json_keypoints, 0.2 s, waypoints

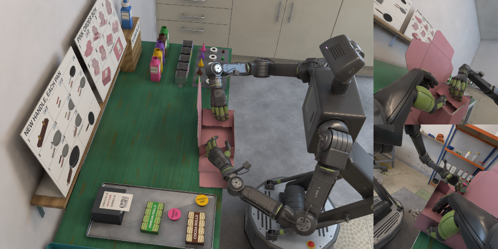R 446 -103 863, -26 14 -96, -10 98 17, 39, tips 15 18 124, 21 70 125, 4 75 125, -13 72 122, -28 71 109. L 455 92 885, -6 -98 -19, -87 15 -47, 34, tips 27 -28 123, 21 -77 125, 4 -77 125, -12 -79 121, -28 -80 109. Base. Camera 495 1230 2160, 7 -69 -72, -99 -12 2
{"right": {"points": [477.3, -120.0, 977.3, 448.8, -132.0, 857.7, 442.9, -74.4, 867.7], "thumb": [15.5, 18.4, 124.3], "index": [20.6, 69.5, 125.0], "middle": [3.9, 74.8, 124.9], "ring": [-12.7, 72.1, 121.7], "little": [-28.0, 71.3, 109.4]}, "left": {"points": [463.0, 209.5, 907.6, 431.9, 95.9, 872.1, 478.7, 87.9, 897.5], "thumb": [26.6, -28.2, 123.0], "index": [20.8, -77.2, 125.2], "middle": [4.1, -77.0, 125.5], "ring": [-12.2, -79.0, 121.4], "little": [-27.6, -79.8, 109.3]}, "base": [0.0, 0.0, 0.000]}

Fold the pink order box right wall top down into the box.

{"right": {"points": [483.1, -122.7, 971.5, 446.4, -131.4, 854.9, 440.3, -83.0, 863.7], "thumb": [15.5, 23.4, 123.3], "index": [20.7, 64.9, 125.0], "middle": [3.9, 69.8, 124.9], "ring": [-12.5, 70.2, 121.6], "little": [-28.0, 66.3, 109.4]}, "left": {"points": [462.2, 208.8, 898.6, 426.5, 96.1, 860.0, 482.8, 86.4, 891.2], "thumb": [14.9, -17.0, 124.1], "index": [20.7, -76.6, 125.2], "middle": [4.2, -77.0, 125.5], "ring": [-12.8, -78.2, 121.3], "little": [-27.7, -80.2, 109.3]}, "base": [-0.2, 0.1, 0.000]}
